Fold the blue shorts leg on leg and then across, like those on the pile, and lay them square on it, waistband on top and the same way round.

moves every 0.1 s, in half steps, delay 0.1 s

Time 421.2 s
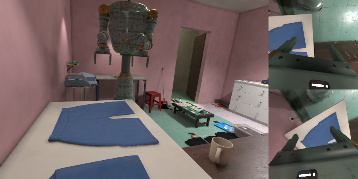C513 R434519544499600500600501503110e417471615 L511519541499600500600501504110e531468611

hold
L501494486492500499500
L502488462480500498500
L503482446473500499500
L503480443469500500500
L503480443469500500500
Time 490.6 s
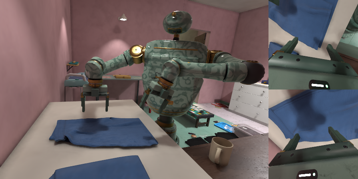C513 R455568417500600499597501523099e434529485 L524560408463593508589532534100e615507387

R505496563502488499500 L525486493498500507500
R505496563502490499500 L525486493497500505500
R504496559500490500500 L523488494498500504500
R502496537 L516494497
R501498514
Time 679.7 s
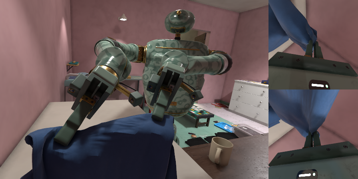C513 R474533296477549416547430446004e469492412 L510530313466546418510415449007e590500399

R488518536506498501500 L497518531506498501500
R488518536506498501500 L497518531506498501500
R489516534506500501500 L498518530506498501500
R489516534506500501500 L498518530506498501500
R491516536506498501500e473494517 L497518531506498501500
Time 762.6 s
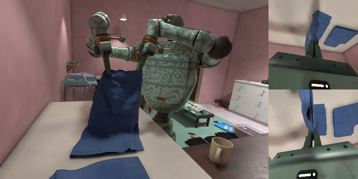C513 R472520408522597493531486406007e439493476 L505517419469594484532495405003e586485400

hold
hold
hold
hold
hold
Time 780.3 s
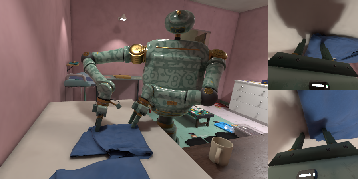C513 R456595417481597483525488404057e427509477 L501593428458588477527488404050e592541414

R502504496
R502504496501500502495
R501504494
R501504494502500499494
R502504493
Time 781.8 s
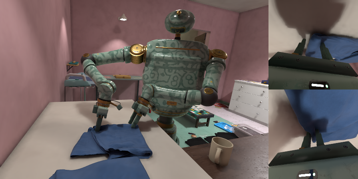C513 R457594412481597482526487404013e428511474 L501593428458588477527488404050e592541414

R502506493
R502506493
R502504493500500500493
R502504493
R502506496500500500494
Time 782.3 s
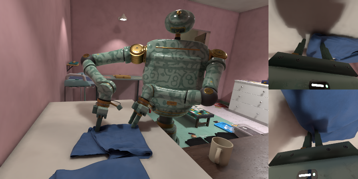C513 R458594411481597483526488404011e428512473 L501593428458588477527488404050e592541414

R502506496500500500494
R502506499500500500495
R502504499
hold
hold
R500504500
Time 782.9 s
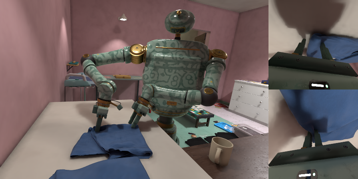C513 R458593410481597482526487404010e428512472 L501593428458588477527488404050e592541414

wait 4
L500502500
L500504500
L500506500
L500506500
L500504500
L500504500
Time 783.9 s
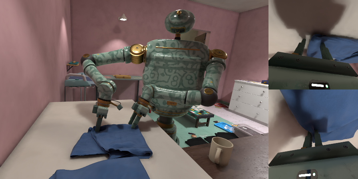C513 R458593410481597482526487404010e428512473 L501594428458588477527488404050e592542415

L500504500
hold
L500502500
L500504500
hold
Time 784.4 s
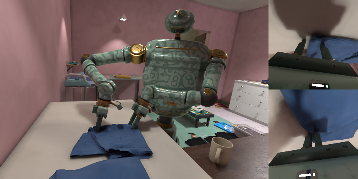C513 R458593410481597482526487404010e428512473 L501595428458588477527488404050e592542415

L500502500500500500495
L500502497
L502504496502500499493
L502504496
L502504496501500502495
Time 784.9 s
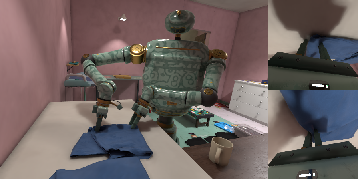C513 R458593410481597482526487404010e428512473 L501595428458588477526487404040e592542415

L501504494
L501504494502500499493
L502504493
L502506496502500499495
L502506493
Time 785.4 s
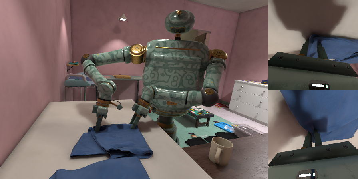C513 R458593410481597482526487404010e428512473 L501594427457588477526488404025e593542414

L502504493500500500493
L502504493
L502506493502498499495
L502506493
L504506492500500500493
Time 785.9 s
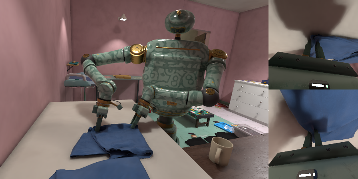C513 R458593410481597482526487404010e428512473 L502594426457588477527488404016e593541414

L502506490
L502508490
L502506490
L501506492500500497494
L501506492500500497494
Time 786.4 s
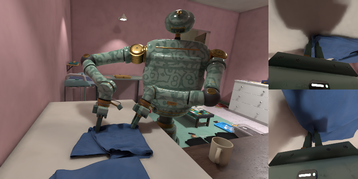C513 R458593410481597482526487404010e428512473 L502593424457587477526488404009e594541413

L504508492
L502506493
hold
hold
L502506496
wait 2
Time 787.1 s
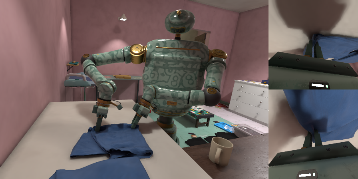C513 R458593410481597482526487404010e428512472 L502593423457588477526488404008e594541413

L500504497
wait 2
R502492496500500500500 L503492495497498500500
R502478493497500500500 L502480490495498497500
R502472490494498499500 L501472489493498495500
R502468490493498498500 L502468493493500498500
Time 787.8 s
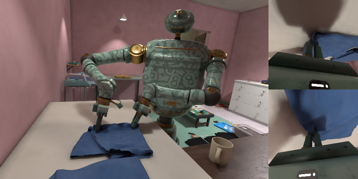C513 R458589409482596480526485405008e428510473 L503589421459588474527484405008e593539412

R502468490493498498500 L503468495493500498500
R502468490494498499500 L504468492492498496500
R502468490494498499500 L501468492492500496500
R502468490494498499500 L501468492493500498500
R503466487492498499500 L504466486490500498500
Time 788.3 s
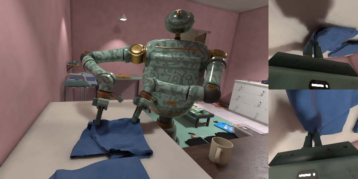C513 R459581406483595474528480406008e427507475 L503581419461587468527478406008e592535410

R506462482490498500500 L507462484490500498500
R505460478490498500500 L506460482490500498500
R505462478490498500500 L506462479489500496500
R506462479490498500500 L505460481489500496500
R506460479490498500500 L505460481489500496500
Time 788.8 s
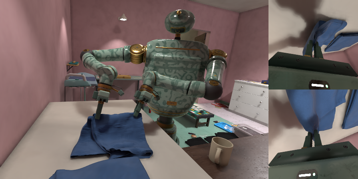C513 R460571401484592465530471409008e426504476 L505571414464584460526468409008e591530407

R506462479492498499500 L506460482490502498500
R506462479490498500500 L508460481490502498500e499472486
R508460478490498500500 L506460479489500496500e499470486
R505460478490498500500 L506460479487500497500
R505462478489498499500 L506460482490502498500
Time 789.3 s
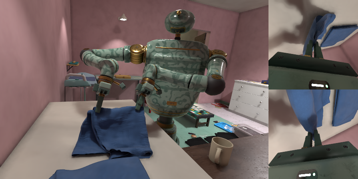C513 R462560395484589457531463412008e426503475 L506560409466581453524459412008e590523404

R506462479490498500500 L506460479490500498500
R507458477490498500500 L507458477489500496500
R507456474488498502500 L507458477487502497500
R506458472490500503500 L507458477489502499500
R507458471490500503500 L507456474490500498500
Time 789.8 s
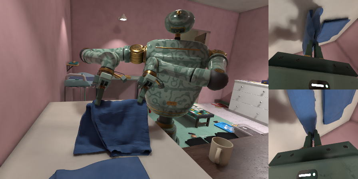C513 R463549388484584449533455417007e426503473 L508549402467577446522450416007e591516401

R507458471490498503500 L507456474489500496500
R506456472488498502500 L507456474487502497500
R506456472488500502500 L505456475487502497500
R506456472490500503500 L507456477490502498500
R507456471490498503500 L507456474490500498500
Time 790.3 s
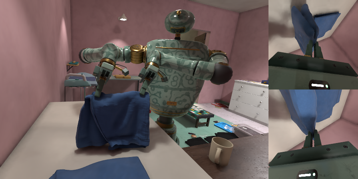C513 R465538380483579441535449421007e427503467 L509538395468573439519442421007e592509399

R506456472490498503500 L507456474487500497500
R507456474488500502500 L507456477487502497500
R505460475488500502500 L507458477490502498500
R506474485 L506474485
L503490495497500500500
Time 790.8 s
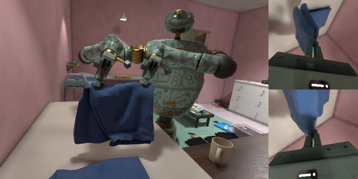C513 R466528374483574435536443426007e429504462 L511528389469568434517436425007e594503397

R500498500
L500498503
hold
hold
hold
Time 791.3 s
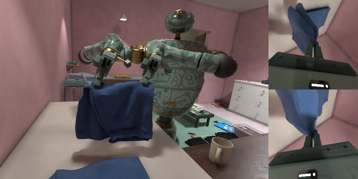C513 R466528374482574435536443426007e429504462 L511528389469568434517435426007e594503397

hold
hold
hold
hold
hold
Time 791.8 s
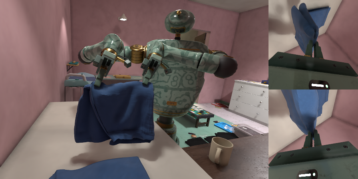C513 R466528374482574435536443426007e429504462 L511528389469568434517435426007e594503397

hold
hold
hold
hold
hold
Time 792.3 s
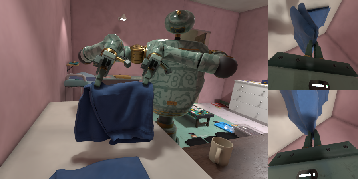C513 R466528374482574435536443426007e429504462 L511528389469568434517435426007e594503397

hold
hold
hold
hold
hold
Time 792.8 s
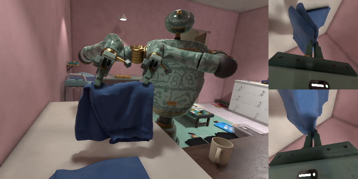C513 R466528374482574435536443426007e429504462 L511528389469568434517435426007e594503397

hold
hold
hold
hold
R498492481496500501500 L498488481494500499500
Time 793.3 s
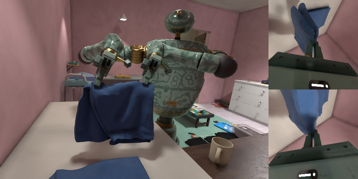C513 R466528374482574435536443426007e429504462 L511528389469568434517435426007e594503397

R494484464493500504500e505500481 L495480463492500499500
R493482454491500505500 L493476454492502499500
R493482454491500505500 L492476455492502499500
R493482457491500502500 L491474458492502499500
R493482457490502503500 L493474459492502499500
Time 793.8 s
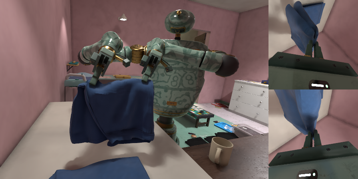C513 R464524362481569430538439430007e431505455 L508522377469563429516430430007e594501396

R493482457490502503500 L493476457492502499500
R495482455490500503500 L495476455492502499500
R493482457490500503500 L493474457492502499500
R493484457491502505500 L493476457492502499500
R496490457493502504500 L496482457492502499500
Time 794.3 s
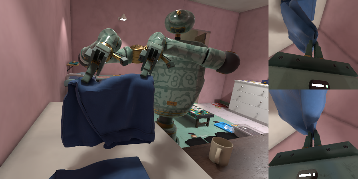C513 R462520350478562425539435434007e435507447 L506516365468559426514425435007e594498396

R501496458493500504500 L501490458493500501500
R501498458493500504500 L504494458493500501500
R503500459493502504500 L504496458492502499500
R503500459491502502500 L503494456492502499500
R503500459491500502500 L503494456492500499500
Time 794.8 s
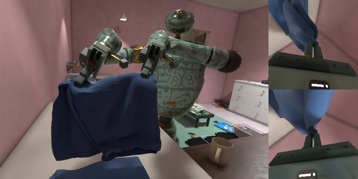C513 R462520338475557422539432438007e439510440 L506515353468554423513421439007e596498396

R501500458493500504500 L504494458492500499500
R501498458493502504500 L504496458493502498500
R503498459494502502500 L503496456493502498500
R503498459494500502500e519500476 L503494456492500499500
R501498458493500504500e521498475 L503494459493500501500
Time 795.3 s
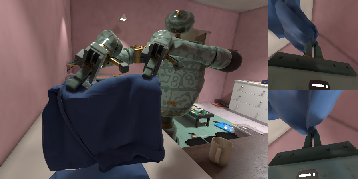C513 R463521326474553419540430441007e445511433 L507514340468550420511418444007e595497396

R501498458493502504500e524500473 L504494458493502501500
R503500459493502504500e524502475 L504494458493502498500
R503500459493502504500 L505494455493500498500
R503498459491500502500 L501494458492500499500
R503498459491500502500 L503496459492502499500
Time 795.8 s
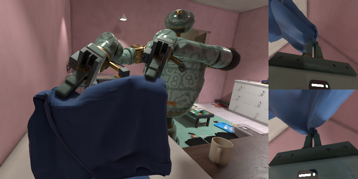C513 R463521314472547417541427445007e452512425 L507514328468546417510415449007e593496397

R505500465493502504500 L507498464492502499500
R509502470493502501500 L510498468492502499500
R510502471493500501500 L512500470492502499500
R509502470491500502500 L512500470492502499500
R509502470491502502500 L510502468492502499500
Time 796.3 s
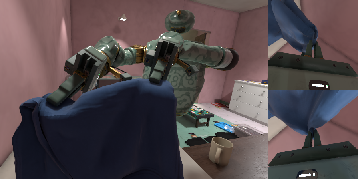C513 R465522305471542414542425449007e459512420 L509514318467540415508411455007e593496397

R510502471493502501500 L510502468492502499500
R510502471493502501500 L512502470492502499500
R510502471493502501500 L512500470492500499500
R510502471491500502500 L512500470492500499500
R509502470491500502500 L510500471493502498500
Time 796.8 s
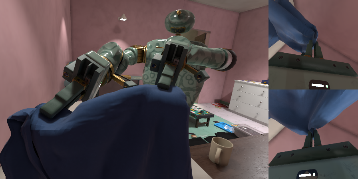C513 R468523296470536412541422454007e468512415 L512515309466535413506408461007e591497398

R509502470493502501500 L512502470493502498500
R510502471493502501500 L510500468492502499500
R510502471493500501500 L510502468492502499500
R508502472493500501500 L510500471492502499500
R505500483 L506498485
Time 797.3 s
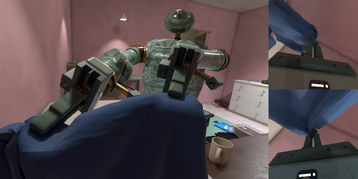C513 R470525288469531410541419458007e479510409 L514516300465530411504406467007e585497401

L502498496
R500496503
hold
hold
hold
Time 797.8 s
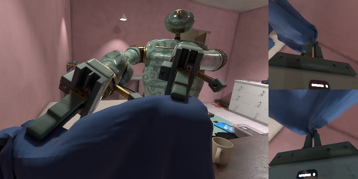C513 R470525287469531410541419458007e480509409 L515516300465529411504406467007e583497402

hold
hold
hold
L501496502
hold
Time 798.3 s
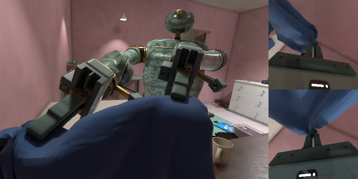C513 R470525287469531410541419458007e480509409 L514516300465529411504406467007e584497402

hold
hold
hold
hold
hold
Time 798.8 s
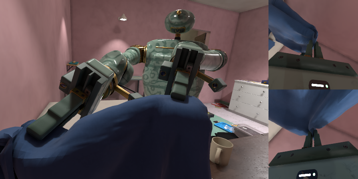C513 R470525287469531410541419458007e480509409 L515516300465529411504406467007e584497402

hold
hold
hold
hold
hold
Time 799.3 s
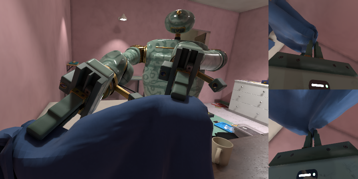C513 R470525287469531410541419458007e480509409 L515516300465529411504406467007e584497402

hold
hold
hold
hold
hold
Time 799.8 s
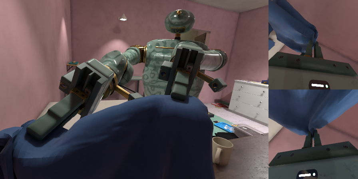C513 R470525287469531410541419458007e480509409 L515516300465529411504406467007e584497402

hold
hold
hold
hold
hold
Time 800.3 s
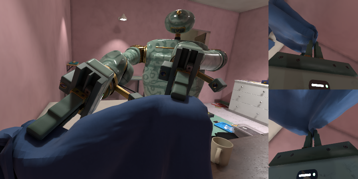C513 R470525287469531410541419458007e480509409 L515516300465529411504406467007e584497402

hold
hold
R498506504497502500500 L500504503
R497512505 L498512501
R495516507 L497518503
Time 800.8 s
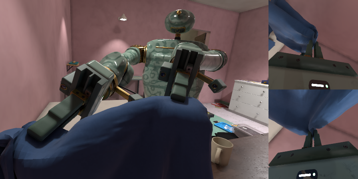C513 R470526288468530410541418459007e480511409 L515517300465529411504406467007e583498402

R492516506 L497518503497502500500
R495518507 L498516501
R495516507e493504504 L500516500
R495516507e493504504 L497516503
R494516508 L497516505e492508506
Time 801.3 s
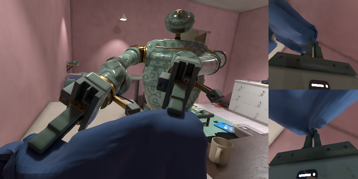C513 R469531289468530410541418459007e478513410 L514523300464529411504405468007e578501405

R494516512 L498516507501500502500e505508496
R496510514503500500500 L499514506504500502500e503506497
R493510516 L495512509504500502500
R493510516504500502500 L493512511503500500500
R493510516506500501500 L494512512503500500500
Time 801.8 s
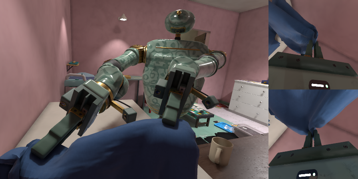C513 R467535292468532411541420457007e473516413 L512527302464531412505407465007e579502405

R494508515 L496514511504500502500
R494510515503500500500 L498514510
R493510516503500500500 L496514511503500503500
R494508518504498499500 L496512514504500502500
R495506517504498499500 L497510515506500501500
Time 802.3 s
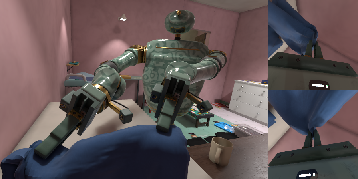C513 R465538296469536412541421454007e469518416 L511532304463534414506408461007e582504403

R497506515504498499500 L498510517
R496508514506500501500 L497510518504498502500
R496508514506500501500 L497510515504498502500
R497508515504498499500 L495510517506498501500
R495508517504498499500 L497512518506498501500
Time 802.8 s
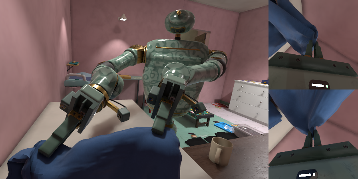C513 R464541300470540413541423450007e465519418 L510535308464538415508410457007e586506401

R496506514504498499500 L497512518504500502500
R496506514 L497510515504500502500
R497508515504500499500 L497510515506498501500
R497508515506500501500 L494510518506498501500
R496506514506498501500 L495510517
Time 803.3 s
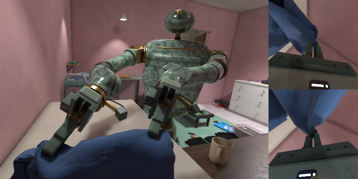C513 R463543304471544415541425447007e462520421 L509538313464542417509413452007e587507401

R498504510 L500506510503500500500
L501502504
hold
hold
hold
